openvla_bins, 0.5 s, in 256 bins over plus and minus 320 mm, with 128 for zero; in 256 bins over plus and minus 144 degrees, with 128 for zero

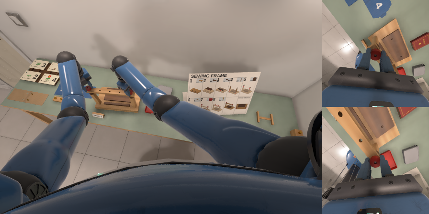R -180 -90 867, 0 46 89, 49 -78 40, 29. L -428 -114 879, 0 45 89, 77 -57 29, 29. Base. Camera 946, 0 -46 -89

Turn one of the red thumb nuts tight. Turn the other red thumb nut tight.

128 128 128 128 129 130 108 128 128 128 128 129 130 107 128 128 128
